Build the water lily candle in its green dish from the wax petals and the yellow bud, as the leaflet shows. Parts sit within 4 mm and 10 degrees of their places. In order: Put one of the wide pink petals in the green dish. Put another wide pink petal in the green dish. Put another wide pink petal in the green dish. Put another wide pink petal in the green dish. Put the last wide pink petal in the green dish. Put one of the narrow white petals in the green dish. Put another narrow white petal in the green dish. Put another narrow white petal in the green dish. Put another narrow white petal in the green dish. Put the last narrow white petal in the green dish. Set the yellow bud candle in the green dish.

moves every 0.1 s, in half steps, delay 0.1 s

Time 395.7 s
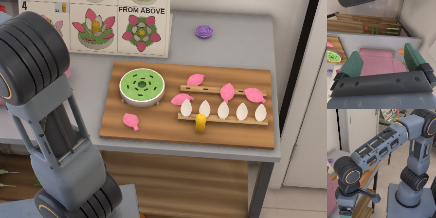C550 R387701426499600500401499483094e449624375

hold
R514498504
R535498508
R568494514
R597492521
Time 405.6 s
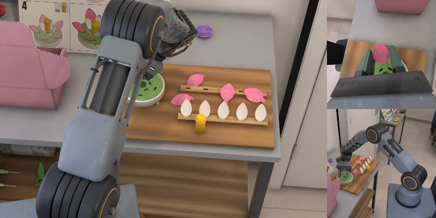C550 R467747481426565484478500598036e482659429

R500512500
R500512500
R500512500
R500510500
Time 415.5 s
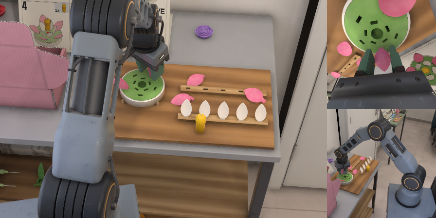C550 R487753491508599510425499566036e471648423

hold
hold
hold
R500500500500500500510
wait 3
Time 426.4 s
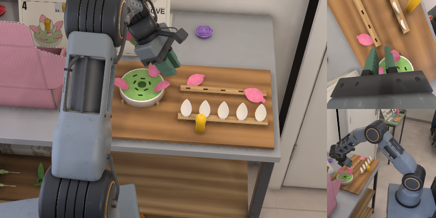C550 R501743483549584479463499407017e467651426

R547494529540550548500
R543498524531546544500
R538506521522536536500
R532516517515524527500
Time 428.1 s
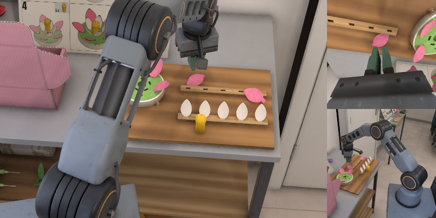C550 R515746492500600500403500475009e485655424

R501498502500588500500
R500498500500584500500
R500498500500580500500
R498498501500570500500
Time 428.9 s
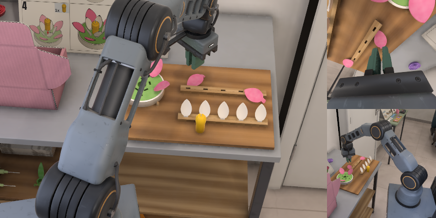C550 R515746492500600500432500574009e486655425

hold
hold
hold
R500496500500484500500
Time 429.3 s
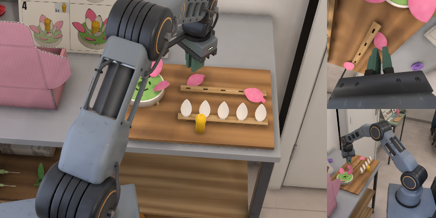C550 R515748492500600500436500577009e486656425

R500492500500468500500
R499492498500446500500
R499494498500428500500
R500496500500418500500
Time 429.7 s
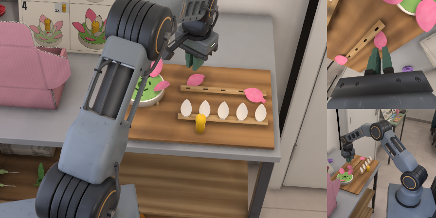C550 R515747492500600500417500556009e486655425

R501496502500414500500
R500496500500412500500
R500496500500414500500
R500496500500416500500
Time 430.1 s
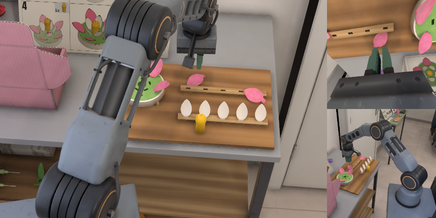C550 R515746492500600500400500497009e485655424

R500496500500420500500
R500498500498430501500
R500500500498446501500
R500508500500466500500
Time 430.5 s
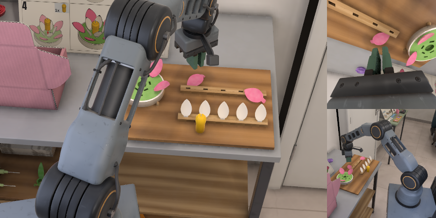C550 R515745492500600500413500450009e485655424

R500516500500484500500
R500514500500494500500
hold
R499500498
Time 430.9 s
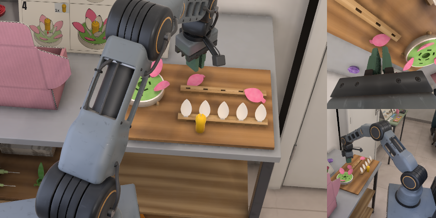C550 R515748492500600500423500436009e486656425

hold
R500500500500502500500
R500498500502516499500
R500494500502532499500
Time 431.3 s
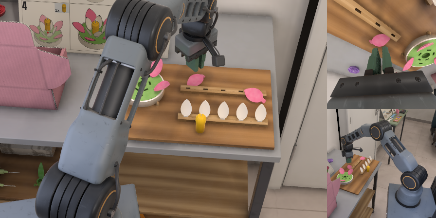C550 R515748492500600500423500437009e486656425

R500494500503554497500
R500496500503572497500
R500496500503582497500
R501496502505584496500
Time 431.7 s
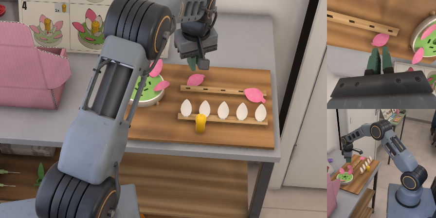C550 R515747492502600502403502475009e485654424

R500496500506586498500
R500498500507588499500
R500498500507586499500
R500500500507580499500
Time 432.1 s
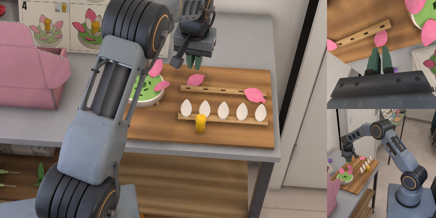C550 R515746492505600504407503537009e484653424

R498500501507568499500
R500500500506554501500
R500508500503534500500
R500516500500518500500
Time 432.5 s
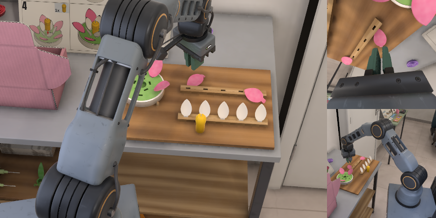C550 R515746492506600506433500574009e484652423

R500514500500506500500
hold
hold
hold
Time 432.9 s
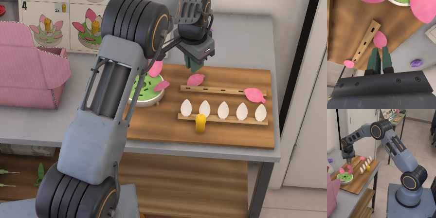C550 R515748492507600505436500577009e484653424

R513492494503508500500
R528484487504518502500
R546480480507538505500
R556482477511556507500
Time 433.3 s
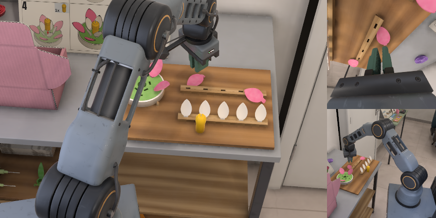C550 R519746490506600507443498582009e485652422

R565486475513570510500
R569488471516578513500
R572488471516582513500
R571490470514580514500
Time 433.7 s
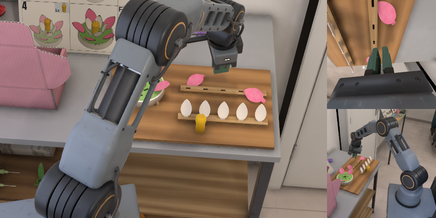C550 R533743485504599514493486599009e491651418

R568494472513574515500
R564498473511566517500
R556500477509552514500
R547504479506536508500
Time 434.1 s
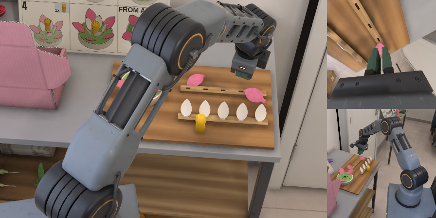C550 R547742479501598521544480588009e498651413

R531514487504520505500
R516522492
R506516498
hold
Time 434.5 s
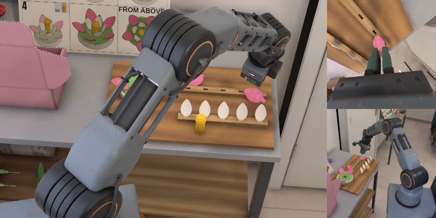C550 R553745477501597523555480581009e502654412

hold
hold
R498494501492500496500
R498488501484502493500
R498486501473502486500
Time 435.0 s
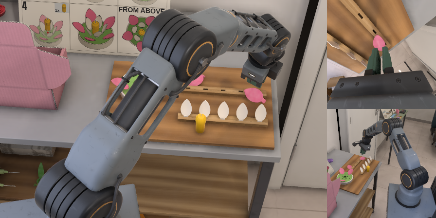C550 R553745477502598522555481581009e502654412

R500488500463504481500
R502488499461504481500
R502492499465504482500
R500504500477502488500
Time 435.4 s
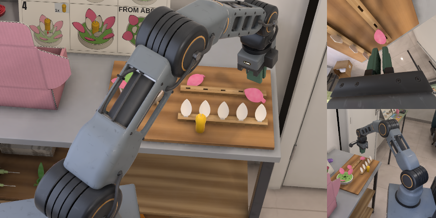C550 R553742477513599499556494583009e499657417

R498516501488500495500
hold
hold
R500500500
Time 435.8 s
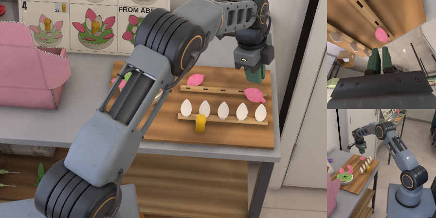C550 R553744477518597487556500583009e499660421

hold
R500504500500500500503
R500522500500500500503
R500542500500500500503
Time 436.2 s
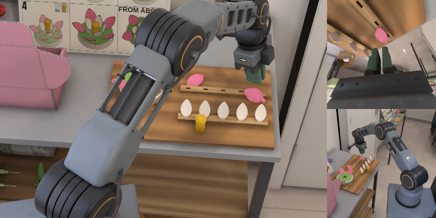C550 R553744477519597487556500583009e499660421

R500552500500500500503
R500550500500500500503
R499538498500500500496
R498528501
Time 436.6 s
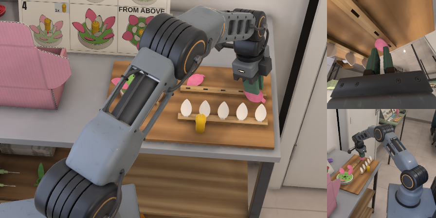C550 R553755477518597487556500583012e500665423

R498514501
R500506500
R501504494
R498508488
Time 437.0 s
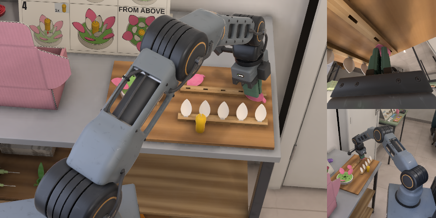C550 R553758477519597487556500583005e501667424

R498508488
R497506487
R496508485
R497508487500504500500
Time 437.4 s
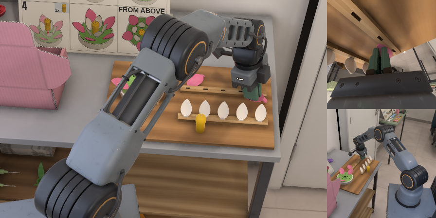C550 R552758475519597488556500583005e501665423

R497512487498518501500
R497514487498534501500
R497516487497546500500
R498512488499550498500
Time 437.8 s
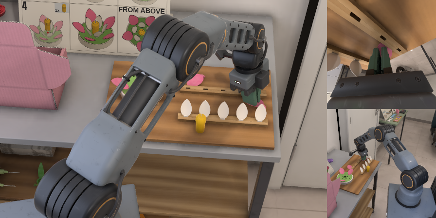C550 R552760472516598485569500573005e501665423

R495504488500552500500
R497504487500552500500
R497504490499552498500
R498504494499552498500
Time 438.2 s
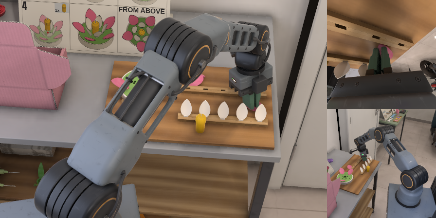C550 R551761470510598480590500543005e503668423

R499504496500550500500
R502504499500550500500
R502504499498552501500
R500504500498550501500
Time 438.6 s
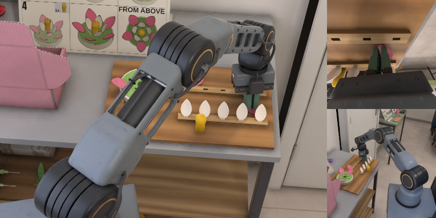C550 R550761470502598478600500507005e504670423

R500504500499532498500
hold
R503496500
R503488500500498500540
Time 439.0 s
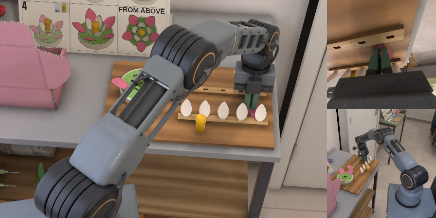C550 R550761470497597478599500488005e505672423

R501476502503498500540
R500466500504498499540
R504462502512498498540
R507464502522496498535
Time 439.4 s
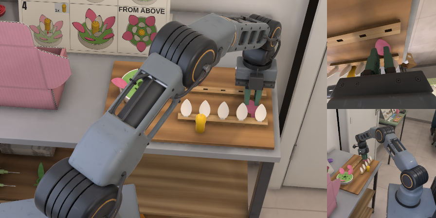C550 R551756470498598480599500489018e505669422

R507472502523494499500
R506482501519494497500
hold
hold
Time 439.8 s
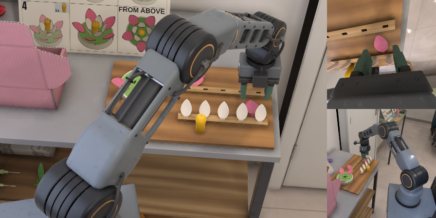C550 R552751470500600493600500492049e504661417

hold
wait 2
R498518494503492500500
R495536488504484499500
R495546488502486499500
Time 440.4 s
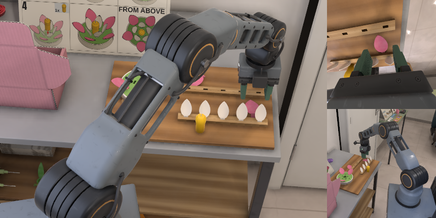C550 R552752470500600495600500495048e504660417

R497542497
R500534500
R500524500
R500512500
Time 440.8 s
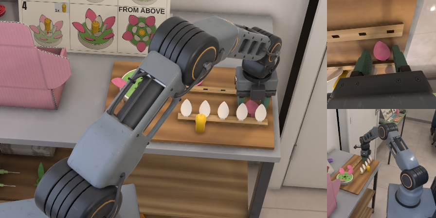C550 R551760469501600496600499501048e505663418

hold
hold
R499500498500500500479
hold
R500500500
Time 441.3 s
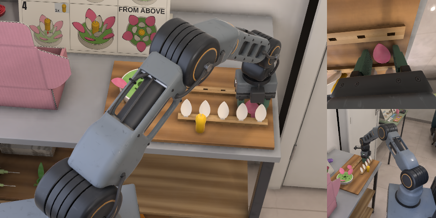C550 R551762469501600496600499501048e505664418

hold
hold
hold
hold
